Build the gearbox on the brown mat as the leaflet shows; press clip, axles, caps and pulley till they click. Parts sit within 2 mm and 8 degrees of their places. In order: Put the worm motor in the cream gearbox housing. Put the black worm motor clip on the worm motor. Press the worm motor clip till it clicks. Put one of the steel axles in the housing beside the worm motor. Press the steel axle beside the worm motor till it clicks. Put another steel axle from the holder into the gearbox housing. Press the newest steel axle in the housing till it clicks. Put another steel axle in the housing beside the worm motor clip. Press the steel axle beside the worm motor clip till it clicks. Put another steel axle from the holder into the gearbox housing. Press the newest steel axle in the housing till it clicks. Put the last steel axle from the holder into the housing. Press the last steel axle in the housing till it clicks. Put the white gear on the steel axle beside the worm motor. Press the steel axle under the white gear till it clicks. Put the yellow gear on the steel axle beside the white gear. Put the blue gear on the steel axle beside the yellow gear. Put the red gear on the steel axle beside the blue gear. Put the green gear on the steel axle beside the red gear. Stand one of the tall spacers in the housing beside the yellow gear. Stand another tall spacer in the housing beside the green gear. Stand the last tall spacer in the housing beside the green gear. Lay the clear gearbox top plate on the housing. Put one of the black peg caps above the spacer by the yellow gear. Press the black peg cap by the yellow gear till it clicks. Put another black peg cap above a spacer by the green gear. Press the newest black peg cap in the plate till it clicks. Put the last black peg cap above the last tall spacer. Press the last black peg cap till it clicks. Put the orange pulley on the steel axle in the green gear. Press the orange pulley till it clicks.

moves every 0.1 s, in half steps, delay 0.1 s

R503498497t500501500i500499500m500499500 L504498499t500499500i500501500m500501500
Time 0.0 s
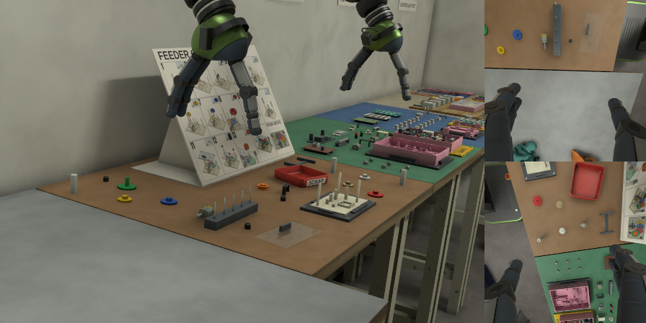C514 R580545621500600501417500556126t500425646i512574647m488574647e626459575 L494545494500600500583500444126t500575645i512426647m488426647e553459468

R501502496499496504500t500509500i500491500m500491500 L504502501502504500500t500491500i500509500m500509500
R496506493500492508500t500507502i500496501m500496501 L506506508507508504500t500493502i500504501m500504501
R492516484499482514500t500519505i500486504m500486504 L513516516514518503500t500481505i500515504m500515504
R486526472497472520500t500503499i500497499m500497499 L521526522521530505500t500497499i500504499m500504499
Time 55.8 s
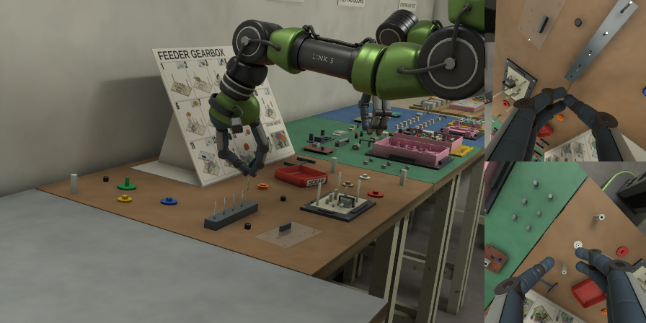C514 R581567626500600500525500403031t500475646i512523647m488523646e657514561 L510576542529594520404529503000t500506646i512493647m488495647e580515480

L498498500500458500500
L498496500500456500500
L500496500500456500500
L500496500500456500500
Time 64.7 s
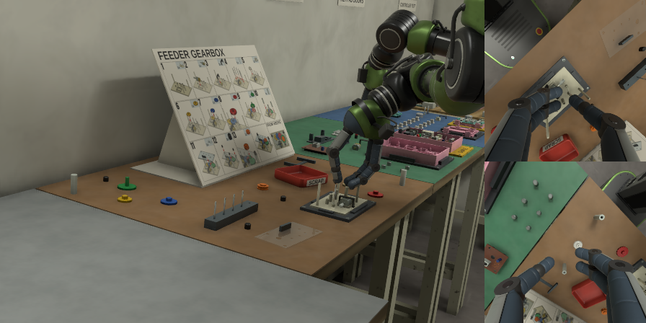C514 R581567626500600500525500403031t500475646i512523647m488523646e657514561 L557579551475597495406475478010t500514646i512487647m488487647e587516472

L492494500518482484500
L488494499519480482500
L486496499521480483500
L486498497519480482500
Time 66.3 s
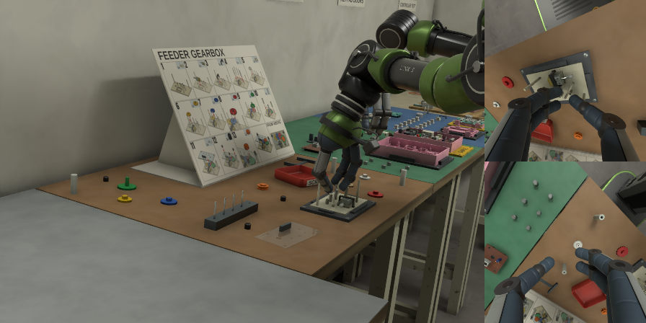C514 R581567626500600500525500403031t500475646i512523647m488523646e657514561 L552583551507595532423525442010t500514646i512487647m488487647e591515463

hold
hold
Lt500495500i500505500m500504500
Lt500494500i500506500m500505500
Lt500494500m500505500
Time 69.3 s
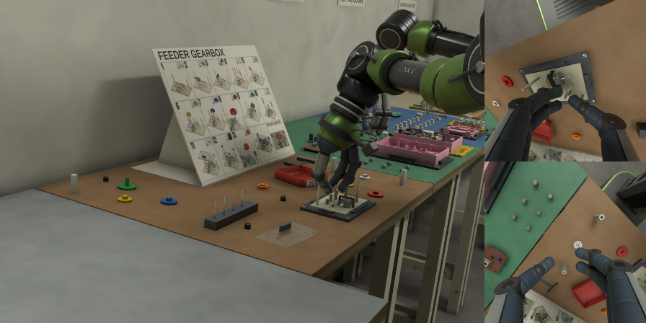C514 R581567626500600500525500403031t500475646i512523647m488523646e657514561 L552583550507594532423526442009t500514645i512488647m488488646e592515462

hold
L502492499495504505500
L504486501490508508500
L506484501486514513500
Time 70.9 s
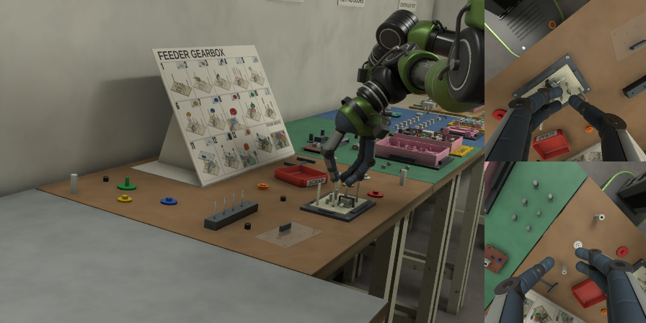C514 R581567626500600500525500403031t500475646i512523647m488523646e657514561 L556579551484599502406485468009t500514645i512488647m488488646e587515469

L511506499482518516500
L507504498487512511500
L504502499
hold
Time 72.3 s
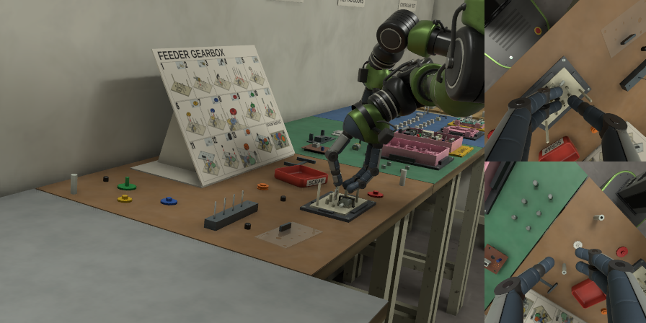C514 R581567626500600500525500403031t500475646i512523647m488523646e657514561 L557581551474596495406473479007t500512643i512488647m488488646e587515473

hold
Lt500501504
L499532489t500502504
hold
L499526489t500503504i500499500m500499501
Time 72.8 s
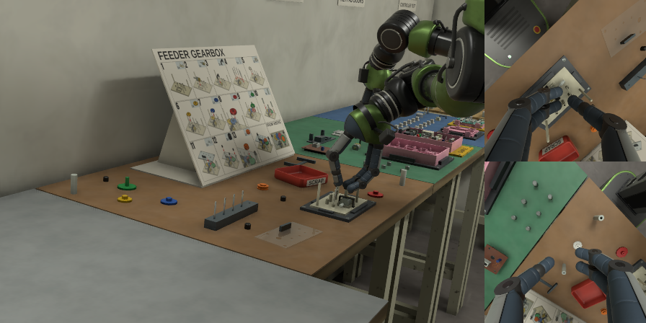C514 R582567625500600500525500403031t500475646i512523647m488523646e657514561 L557581551472596495406472479007t500512644i512488647m488488646e587516473

L498514493
L497502495t500503503m500499500
L497490497t500503503
L499478498
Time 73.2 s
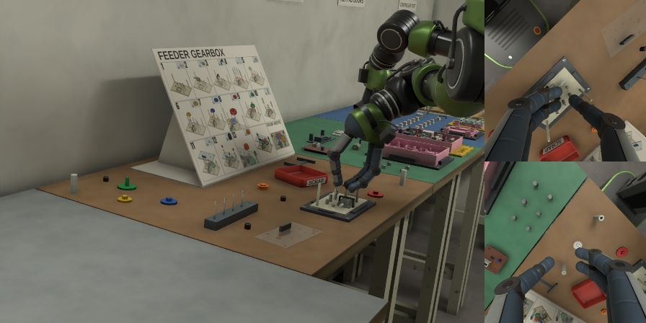C514 R581567626500600500525500403031t500475646i512523647m488523646e657514561 L557581551473596495406473479010t500514646i512487647m488487647e587516473

L500470498t500502502
L497464497502500499500t500499499
L487462493503500497500t500498498
L465462483506500491500
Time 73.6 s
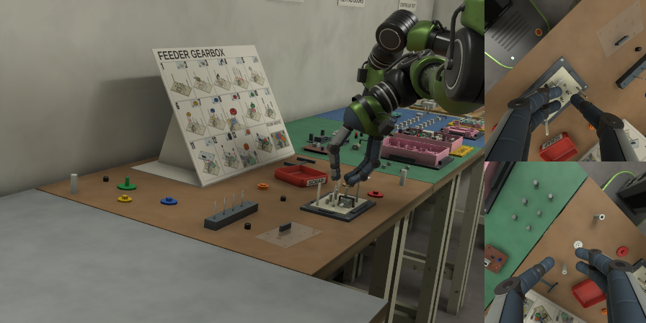C514 R581567626500600500525500403031t500475646i512523647m488523646e657514561 L557577550475597494406474479012t500516649i512487647m488487647e587516472

L437466472511502482500t500499498
L410474463515502475500
R500500498 L395482457520504470500
L388490454520504468500
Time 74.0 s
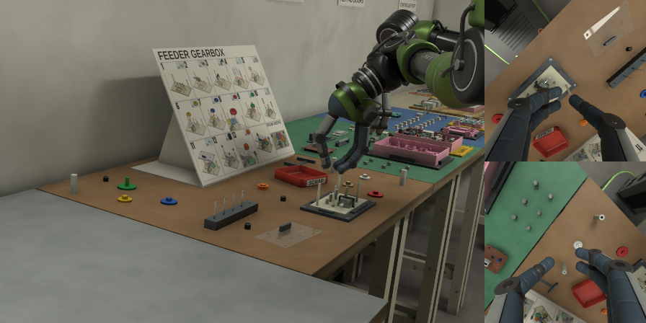C514 R581567626500600500525500403031t500475646i512523647m488523646e657514561 L548571547484599499404484479010t500514646i512487647m488487647e588515466

L386496453522504468500
L384500453522502468500
L384504454520502468500
L389508456520502470500
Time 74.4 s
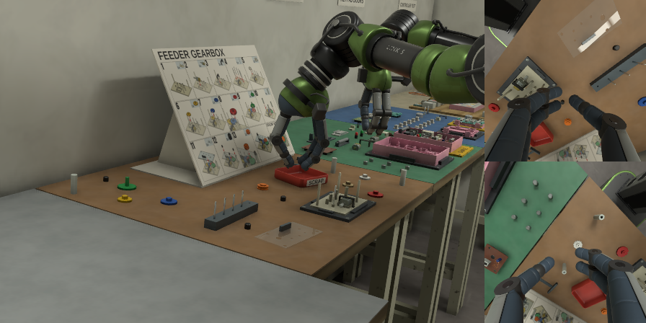C514 R581567626500600500525500403031t500475646i512523647m488523646e657514561 L530570540503599512402506480010t500514646i512487647m488487647e593515465

L401512459517502473500
L420514466516502479500
L442514475510502484500
L465510485507502489500
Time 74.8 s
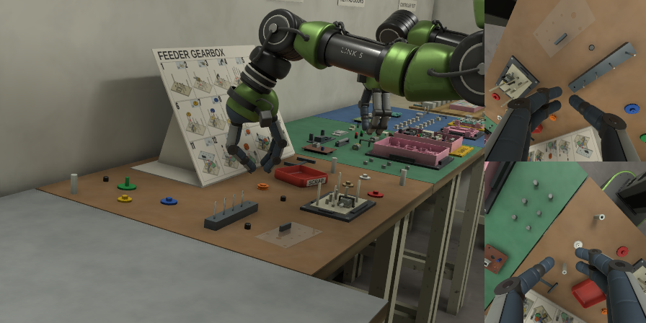C514 R581567626500600500525500403031t500475646i512523647m488523646e657514561 L513572533521595522405525483010t500514646i512487647m488487647e589516474

L484506492
hold
hold
hold
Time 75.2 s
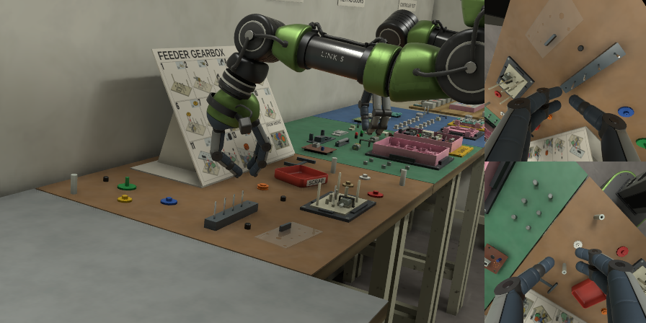C514 R581567626500600500525500403031t500475646i512523647m488523646e657514561 L508574531526593525406530485010t500514646i512487647m488487647e585516476

L501512504
L500524510
L499534514
L499536512
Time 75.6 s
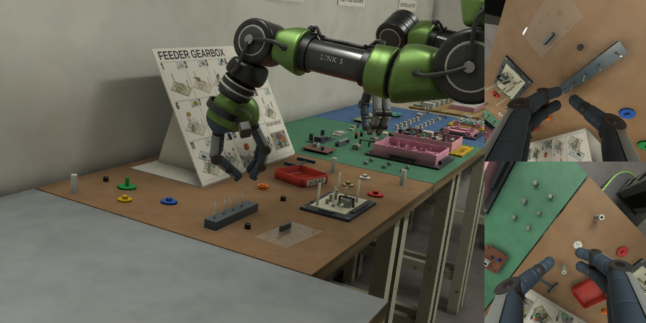C514 R581567626500600500525500403031t500475646i512523647m488523646e657514561 L508576532525594525406530485010t500514646i512487647m488487647e585516476

L500538508
L501536502
L502530500
L502522499
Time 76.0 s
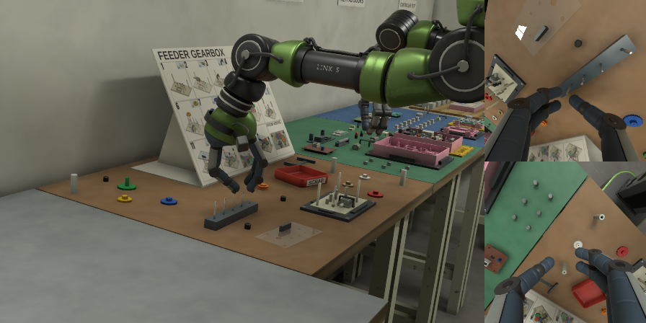C514 R581567626500600500525500403031t500475646i512523647m488523646e657514561 L508582534525594525406530485010t500514646i512487647m488487647e583516477

hold
hold
L500500500
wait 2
L502500499
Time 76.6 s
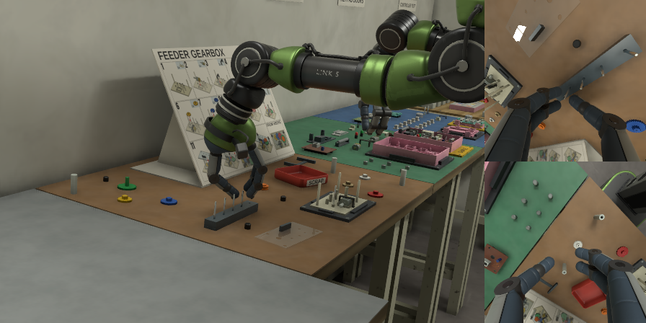C514 R581567626500600500525500403031t500475646i512523647m488523646e657514561 L508585534525594525406530485010t500514646i512487647m488487647e583516478

hold
hold
L502500499
hold
hold
L502498500
hold
hold
hold
L500500500
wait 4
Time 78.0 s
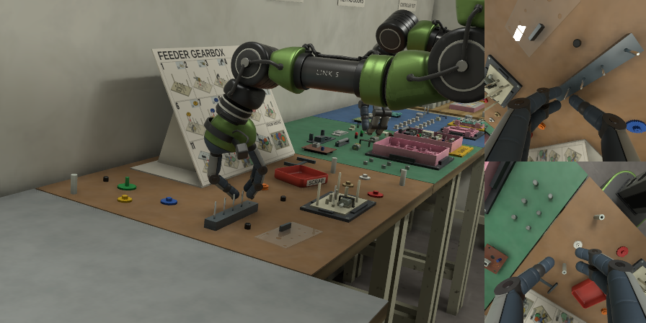C514 R581567626500600500525500403031t500475646i512523647m488523646e657514561 L508585534525594525406529485010t500514646i512487647m488487647e583516478

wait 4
Lt500495500i500506500m500505500
hold
Lt500495500i500506500m500505500
Lt500495500i500506500m500505500
L500496500t500499499i500502499m500501499
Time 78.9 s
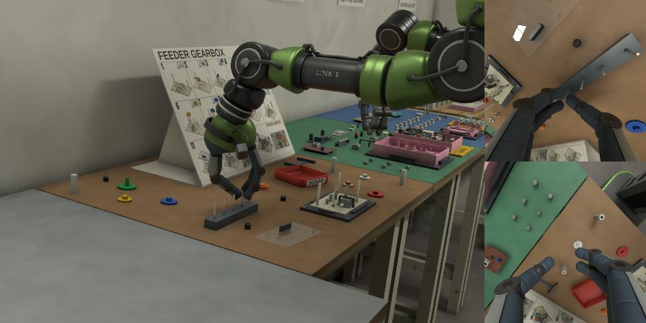C514 R581567626500600500525500403031t500475646i512523647m488523646e657514561 L508585534525594525406530485000t500509646i512492647m488492647e583516478

L500490500t500498499i500502499m500502499
L502482500t500498499i500503499
L502472499i500502499
L501464502
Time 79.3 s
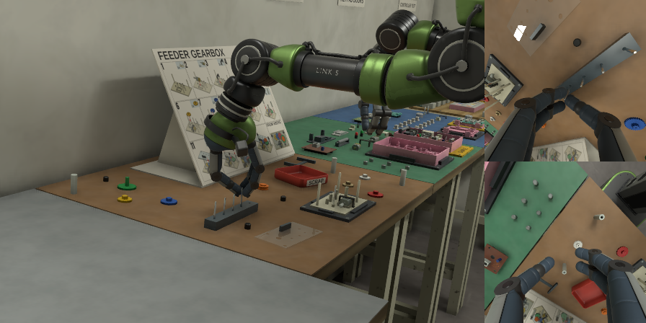C514 R581567626500600500525500403031t500475646i512523647m488523646e657514561 L508583534525594525406529484000t500508645i512494647m488494646e583516478

L498458508
L497464512500492500500
L495476511500480500500
L498486510500468500500
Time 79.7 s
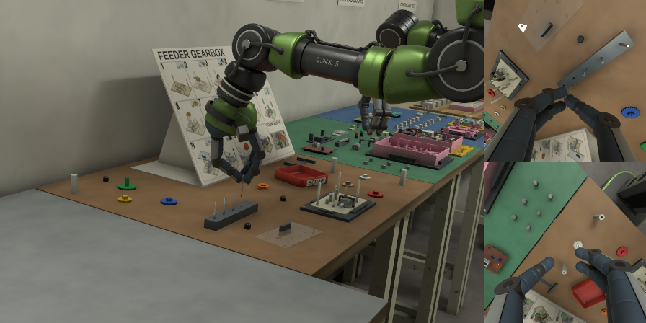C514 R581567626500600500525500403031t500475646i512523647m488523646e657514561 L507577535525594525406529483000t500507645i512494647m488494646e583516478

L498492508500464500500
L498494508500462500500
L498496508500460500500
L499496506500466500500
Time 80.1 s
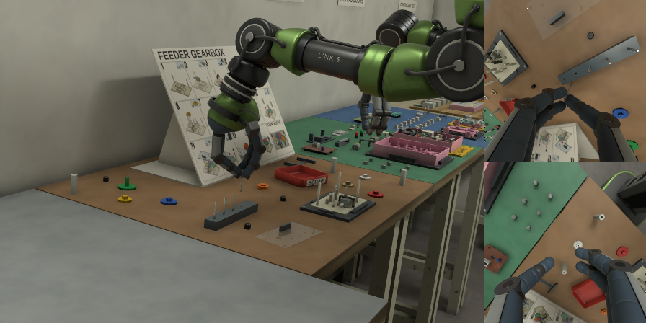C514 R581567626500600500525500403031t500475646i512523647m488523646e657514561 L507576537519594530412529464000t500507645i512494647m488494646e583516478

hold
hold
L502498500
hold
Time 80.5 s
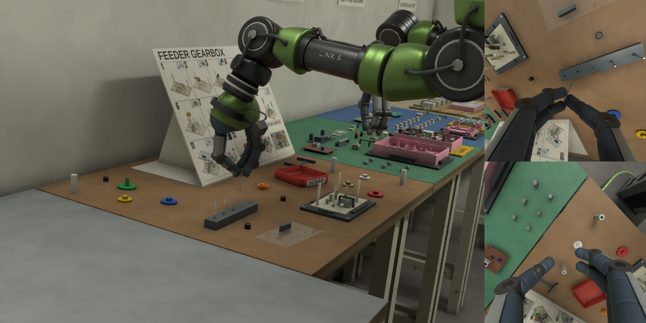C514 R581567626500600500525500403031t500475646i512523647m488523646e657514561 L506576538515594532417529453000t500507645i512494647m488494646e583516478

hold
L502486499500496500500
L504474499500490500500
L506466500500478500500
L508470500500464500500
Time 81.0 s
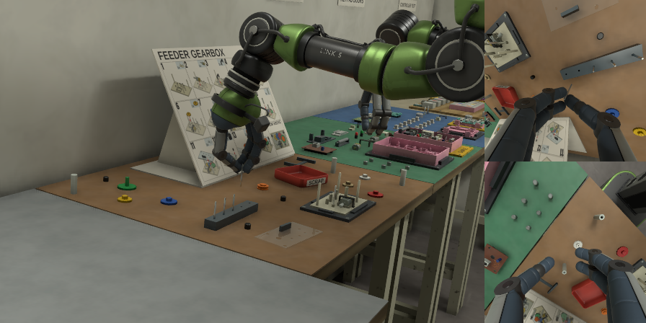C514 R581567626500600500525500403031t500475646i512523647m488523646e657514561 L506573538514594532418529450000t500507645i512494647m488494646e583516478

L512470501500446500500
L516470504500434500500
L521468505500424500500
L525470506500418500500
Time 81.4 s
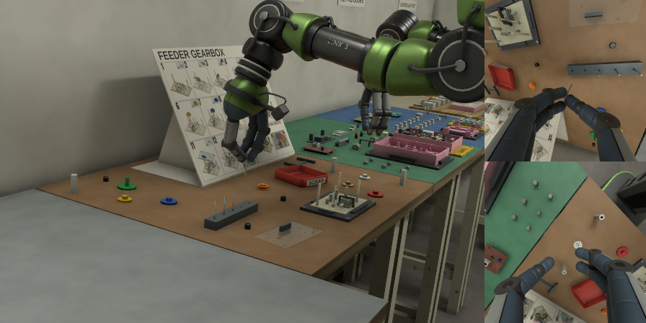C514 R581567626500600500525500403031t500475646i512523647m488523646e657514561 L508568539504594535437530428000t500507645i512494647m488494646e584516477

L531472508500416500500
L534476511502414500500
L538480512509418504500
L541486510518420511500
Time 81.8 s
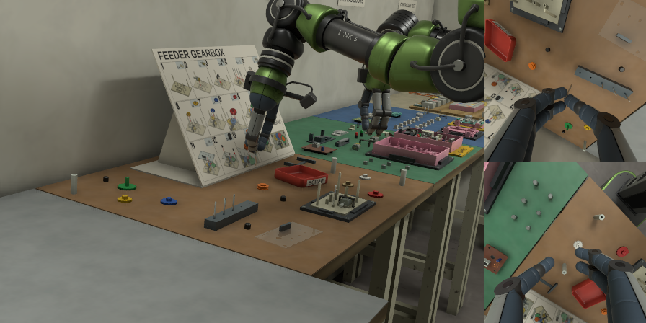C514 R581567626500600500525500403031t500475646i512523647m488523646e657514561 L513564540486593533478530407000t500507645i512494647m488494646e585516477

L543490511525424515500
L543494509532424514500
L541496510537424509500
L539498510536422503500
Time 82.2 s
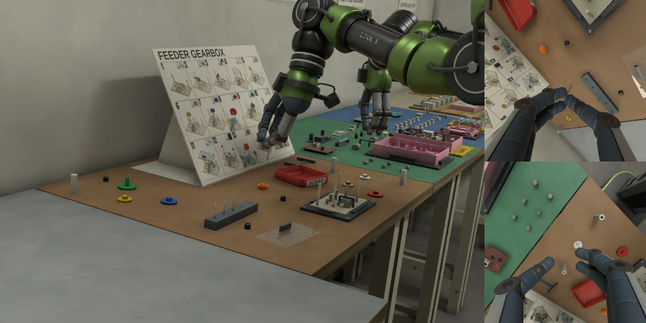C514 R581567626500600500525500403031t500475646i512523647m488523646e657514561 L519562542463586535517543411000t500507645i512494647m488494646e589516472

L538500512534420496500
L536502511530420489500
L534504511527420484500
L532504512522420479500
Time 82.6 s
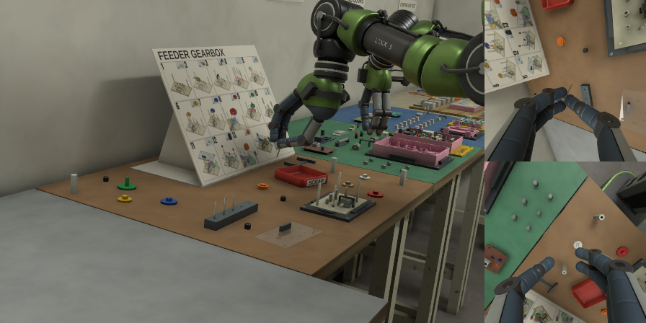C514 R581567626500600500525500403031t500475646i512523647m488523646e657514561 L525562544450581530554557438000t500507645i512494647m488494646e592515468

L532504512516420475500
L532504512509420471500
L534506513503420470500
L532506514497420470500
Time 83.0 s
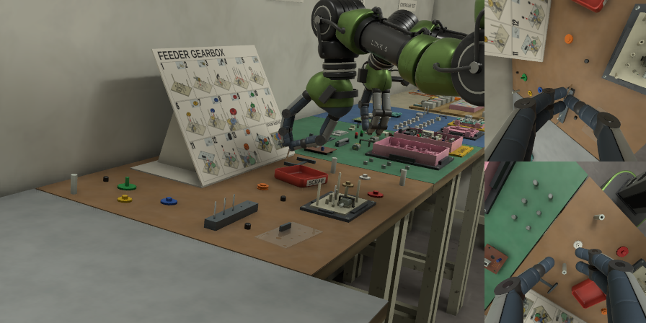C514 R581567626500600500525500403031t500475646i512523647m488523646e657514561 L531563547452587511585550480000t500507645i512494647m488494646e589516472

L532510514491420471500
L532510514486420472500
L533512515480422472500
L533514515475422475500
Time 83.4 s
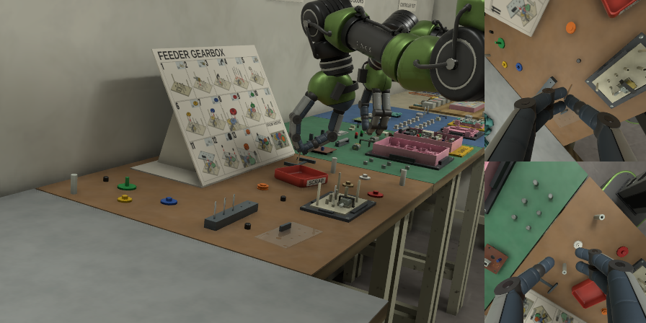C514 R581567626500600500525500403031t500475646i512523647m488523646e657514561 L536565549465593489592536514000t500507645i512494647m488494646e585516478

L533516515478422480500
L534518513486418488500
L532520512493416494500
L531522510499414498500
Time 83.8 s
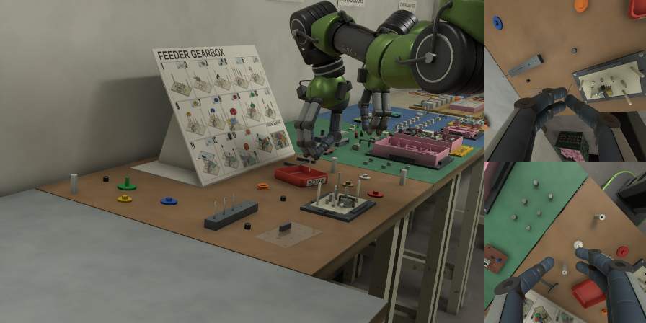C514 R581567626500600500525500403031t500475646i512523647m488523646e657514561 L541568551485593467580531551000t500507645i512494647m488494646e580515486

L529522507500414498500
L527524507500414500500
L525526506500414500500
L523528508501416502500
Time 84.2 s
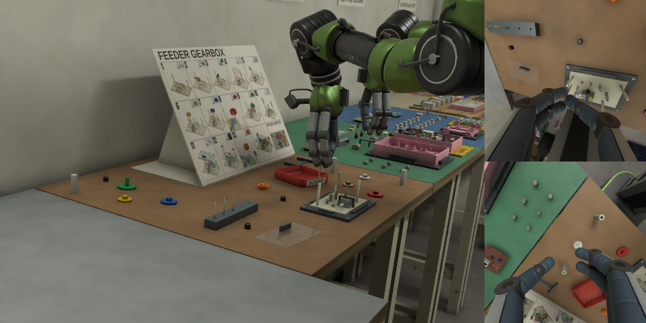C514 R581567626500600500525500403031t500475646i512523647m488523646e657514561 L547572552504593463546531583000t500507645i512494647m488494646e581515485

L521530505502420500500
L518528502502428500500
L514524501500440500500
L508518500500454500500
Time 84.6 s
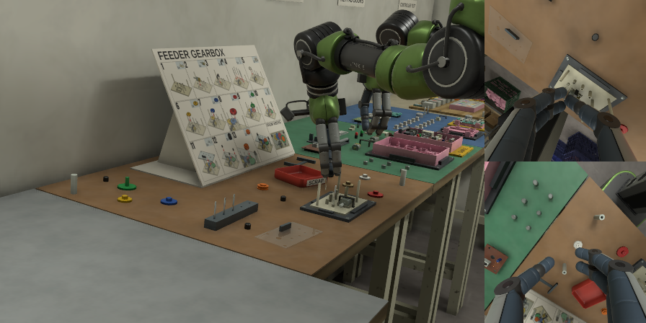C514 R581567626500600500525500403031t500475646i512523647m488523646e657514561 L550577554520593469504531595000t500507645i512494647m488494646e583515481

L506514501500468500500
L502508500500478502500
L502504499500488502500
hold
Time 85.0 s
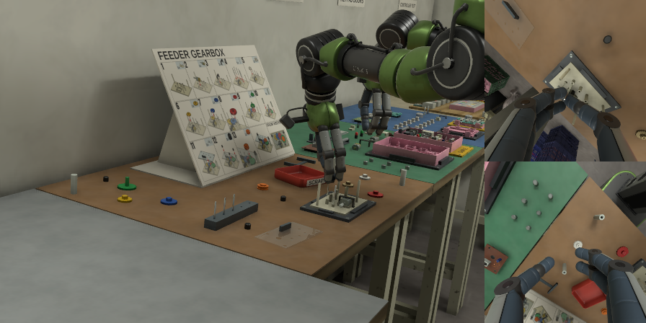C514 R581567626500600500525500403031t500475646i512523647m488523646e657514561 L551579554525593473486531594000t500507645i512494647m488494646e584516479

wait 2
L500500498
L500502498
L500504498502500499500
L502506499
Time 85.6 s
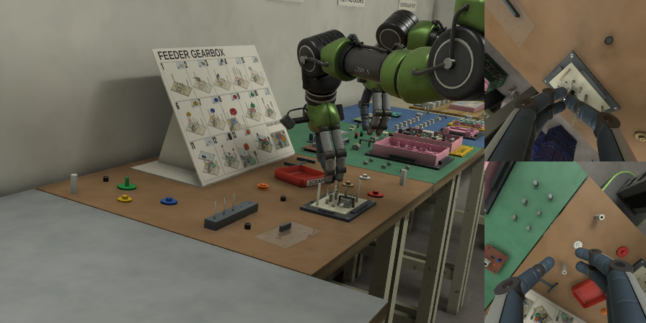C514 R581567626500600500525500403031t500475646i512523647m488523646e657514561 L551580554525593473485531594000t500507645i512494647m488494646e585516479

hold
L504506499500500500500
L502506499
L502506499
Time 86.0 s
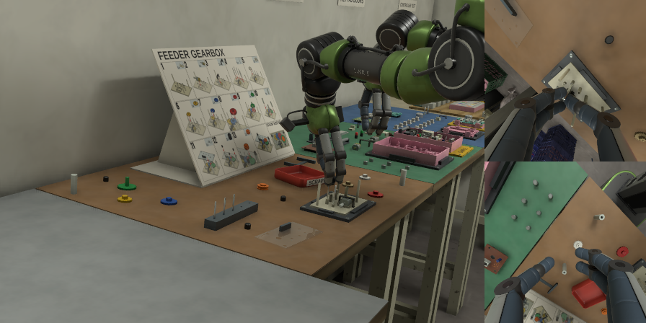C514 R581567626500600500525500403031t500475646i512523647m488523646e657514561 L551581554526593474485530594000t500507645i512494647m488494646e585516478

hold
hold
hold
L500502498
L500506498
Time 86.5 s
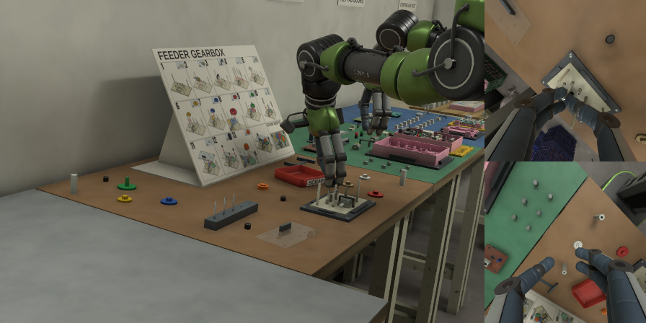C514 R581567626500600500525500403031t500475646i512523647m488523646e657514561 L551582554526593474485531594000t500507645i512494647m488494646e585516479

L500510498
L502508499
L502506499
hold
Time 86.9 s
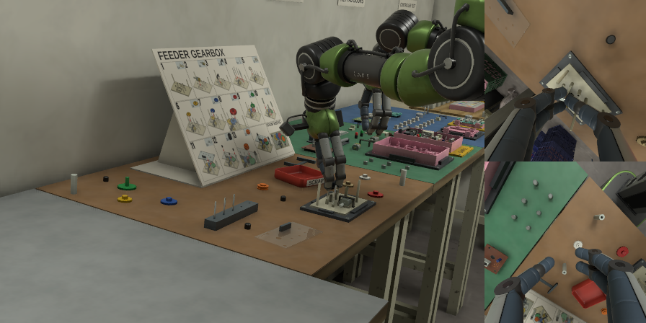C514 R581567626500600500525500403031t500475646i512523647m488523646e657514561 L551583554526593474485531594000t500507645i512494647m488494646e585516479

hold
hold
Li500501500
Lt500499500
